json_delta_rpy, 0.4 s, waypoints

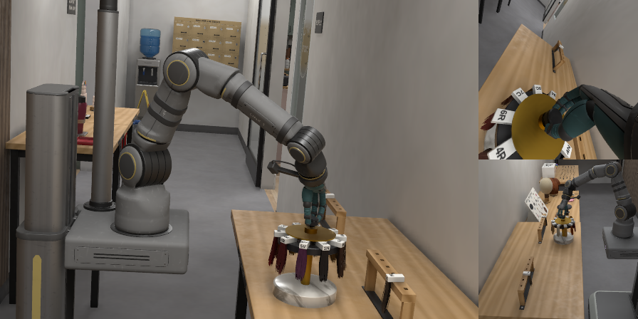R 453 -103 187, 0 0 -100, 56 83 -1, 25, tips 12 20 104, 18 57 105, 4 58 104. Base. Camera 146 -1509 594, 9 98 -19, 99 -8 8

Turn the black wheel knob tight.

{"arm": {"position": {"x": 0.6, "y": 0.1, "z": 0.3}, "rotation": {"roll": 0.0, "pitch": -0.1, "yaw": -51.4}, "grip": 0.13, "thumb": {"thumb_x": 2.2, "thumb_y": 14.9, "thumb_z": -4.0}, "index": {"index_x": 0.1, "index_y": -7.5, "index_z": -1.7}, "middle": {"middle_x": 0.2, "middle_y": -2.5, "middle_z": -0.8}}, "base": {"forward": 0.0, "left": -0.1, "turn_left": 0.0}}
